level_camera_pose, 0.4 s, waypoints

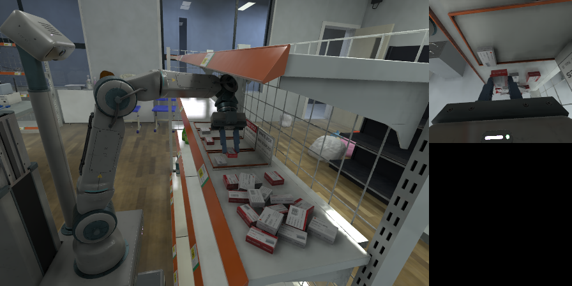R 66 262 595, 11 78 -62, 98 2 20, 30. Base. Camera 1280, 2 38 93, 100 -5 0
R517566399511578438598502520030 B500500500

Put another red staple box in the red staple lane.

R505569426512579440598501521022
